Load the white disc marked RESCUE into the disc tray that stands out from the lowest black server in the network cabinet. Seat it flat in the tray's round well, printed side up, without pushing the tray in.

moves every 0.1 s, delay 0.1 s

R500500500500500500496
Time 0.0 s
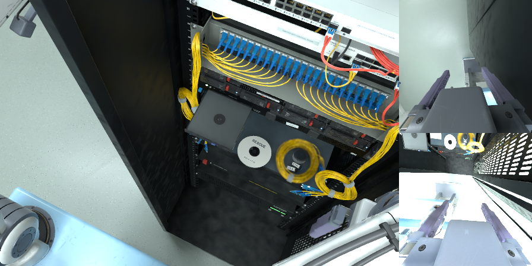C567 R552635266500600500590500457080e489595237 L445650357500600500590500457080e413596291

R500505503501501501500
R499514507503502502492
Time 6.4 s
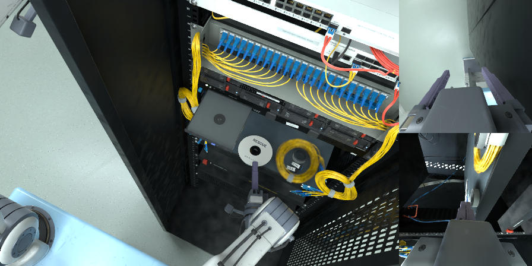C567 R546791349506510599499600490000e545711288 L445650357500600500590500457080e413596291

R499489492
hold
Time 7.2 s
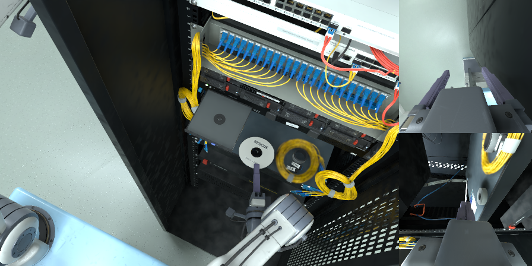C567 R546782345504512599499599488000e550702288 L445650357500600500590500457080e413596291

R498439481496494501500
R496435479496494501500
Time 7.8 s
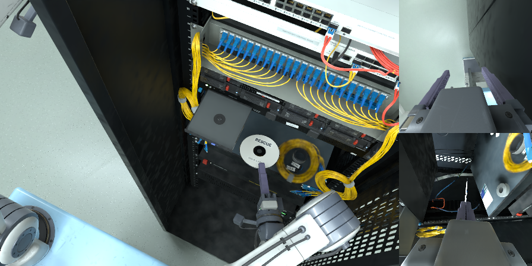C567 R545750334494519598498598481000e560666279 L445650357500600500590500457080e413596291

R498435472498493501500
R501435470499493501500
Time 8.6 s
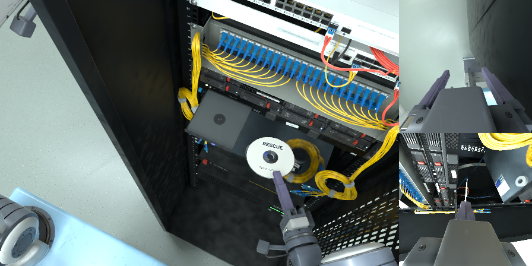C567 R546707315476517596500598483000e551623252 L445650357500600500590500457080e413596291

R470454519505480499500
R461471532504477499500
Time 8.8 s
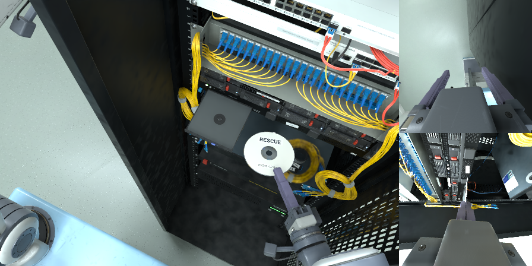C567 R541697317465514593502599486000e545618253 L445650357500600500590500457080e413596291

R459490540503477498500
R462502541501478498500
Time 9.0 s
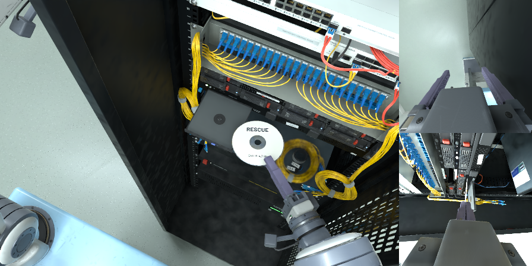C567 R534695323453513587504599488000e542617259 L445650357500600500590500457080e413596291

R471507534500483498500
R480506525500488499500
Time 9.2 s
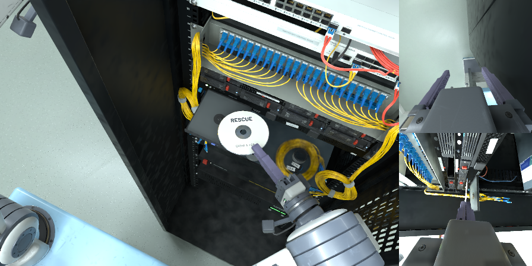C567 R528696330443514581507599488000e541619265 L445650357500600500590500457080e413596291

R489504515500493499500
R495502508
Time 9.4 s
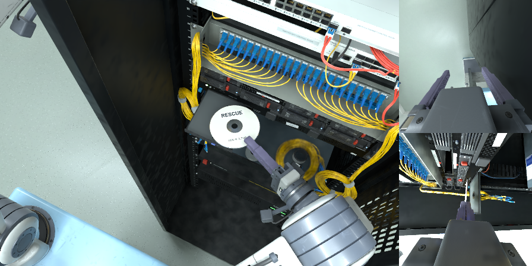C567 R526697333439514578508599489000e541620268 L445650357500600500590500457080e413596291

R498501503
hold
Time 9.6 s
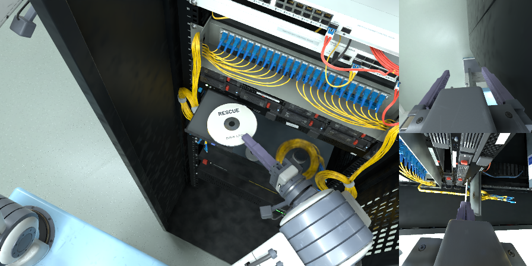C567 R526697334438514577509599489000e541620269 L445650357500600500590500457080e413596291

hold
R500505503502498502500
R501510506504497503500
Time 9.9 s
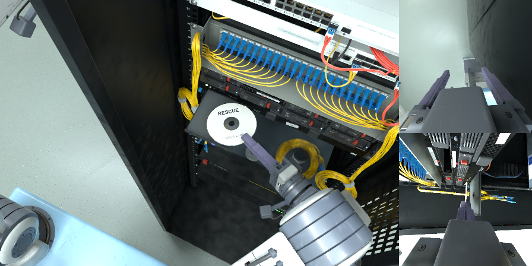C567 R525697334438514578509599489000e541621269 L445650357500600500590500457080e413596291

R502516510506495505500
R503519511507495505500
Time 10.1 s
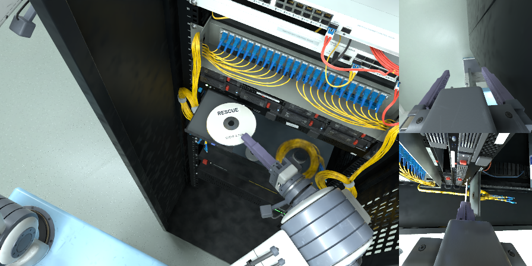C567 R526699335436511576507599492000e544625272 L445650357500600500590500457080e413596291

R502518509506496505500
R501516507
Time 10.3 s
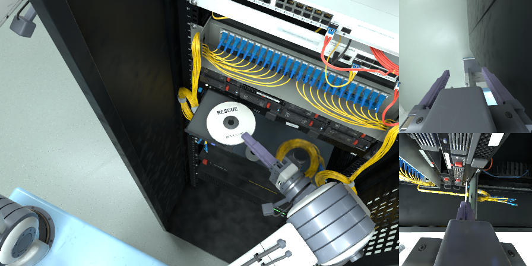C567 R526702337434506575504600496000e547631275 L445650357500600500590500457080e413596291

R500513505502499502500
R500510503501499501524
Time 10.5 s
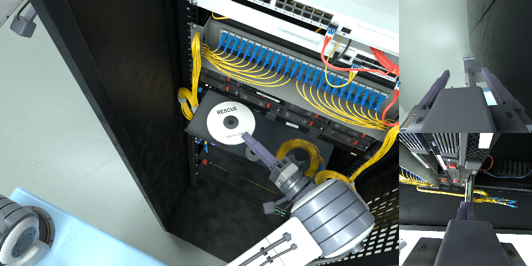C567 R526705338433503574502600498000e548634277 L445650357500600500590500457080e413596291

R500507502
hold
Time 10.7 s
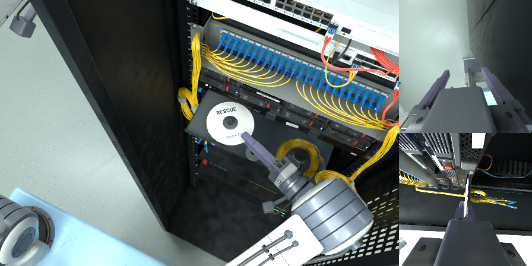C567 R526706339432502574501600498024e549636278 L445650357500600500590500457080e413596291

hold
hold
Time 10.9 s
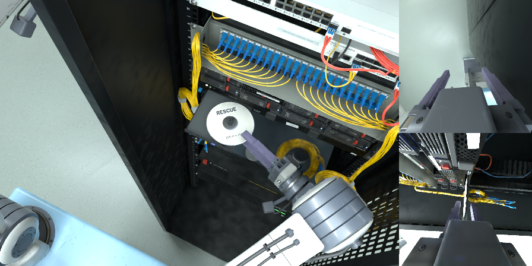C567 R526707339432502573501600499024e549637278 L445650357500600500590500457080e413596291

R500501503498500498500
R499502507495500496500
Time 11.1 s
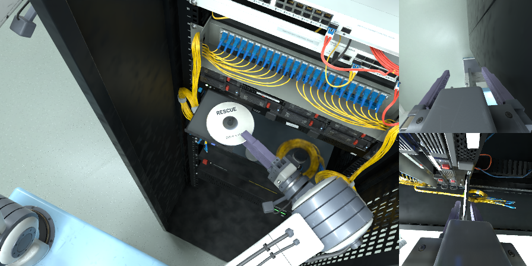C567 R526707339432503573502600498024e549636278 L445650357500600500590500457080e413596291

R497503511493500493500
R496504513491500492500
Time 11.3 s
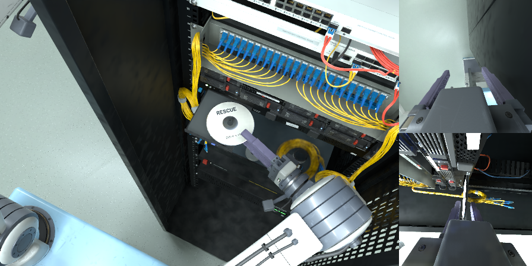C567 R526708341432508573505600494024e547634278 L445650357500600500590500457080e413596291

R494506512493500493500
R494507510495500495500
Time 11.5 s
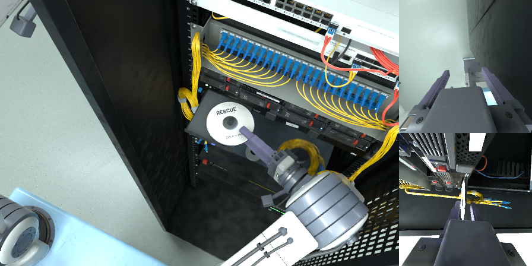C567 R525708343433514573510599490024e545632279 L445650357500600500590500457080e413596291

R492507507
R491506506
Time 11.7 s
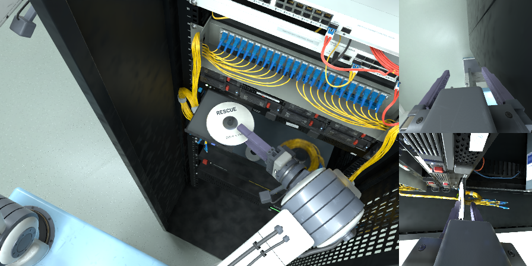C567 R524710344433517572512599488025e544631280 L445650357500600500590500457080e413596291

R488504506
R486504506499500500500
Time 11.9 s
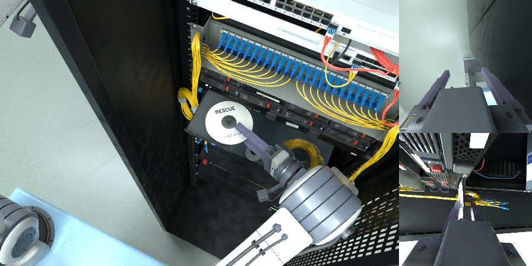C567 R522710345433516573512599488025e543632281 L445650357500600500590500457080e413596291

R486504506
R487504505
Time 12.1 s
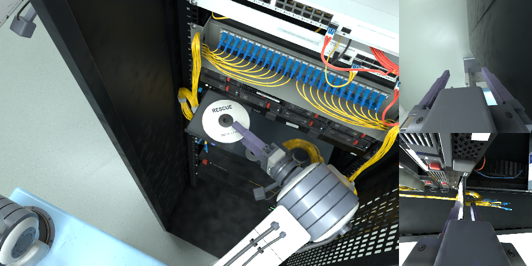C567 R520710346433516573511599488025e542631282 L445650357500600500590500457080e413596291

R489504505
R490504505
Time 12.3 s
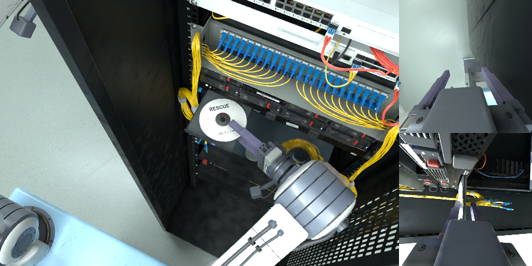C567 R519710347433516573511599488025e541631283 L445650357500600500590500457080e413596291

R491504504
R491503503
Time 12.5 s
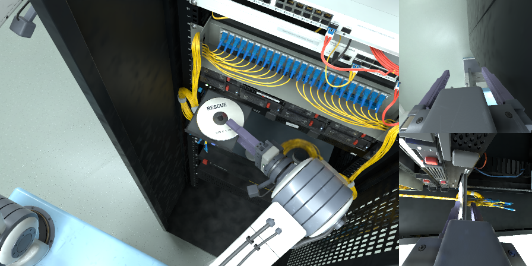C567 R517710348433516573511599488025e540631283 L445650357500600500590500457080e413596291

R494502502
hold
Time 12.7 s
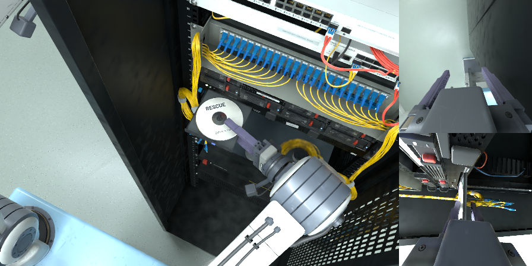C567 R516710348433517573511599488025e540631284 L445650357500600500590500457080e413596291

R498502501
hold
hold
